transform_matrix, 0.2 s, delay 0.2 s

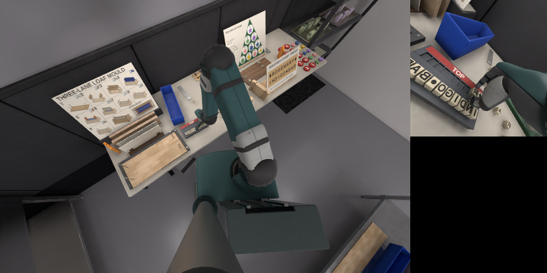R 471 184 40, 6 -4 -100, 89 46 3, 14, tips 15 27 124, 15 69 126, 7 43 71. Base. Head -3 68. Camera -3 171 893, 37 -2 -93, -5 -100 0
matrix: -0.453 0.890 0.056 0.471 0.889 0.456 -0.041 0.184 -0.062 0.031 -0.998 0.040; gripper: 0.014; thumb: 0.015 0.027 0.124; index: 0.015 0.069 0.126; middle: 0.007 0.043 0.071
base: 0.000 0.000 0.000
head: -0.046 1.187

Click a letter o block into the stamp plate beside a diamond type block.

matrix: -0.429 0.902 0.052 0.491 0.901 0.431 -0.044 0.177 -0.062 0.028 -0.998 0.077; gripper: 0.016; thumb: 0.015 0.025 0.124; index: 0.015 0.068 0.125; middle: 0.007 0.043 0.074
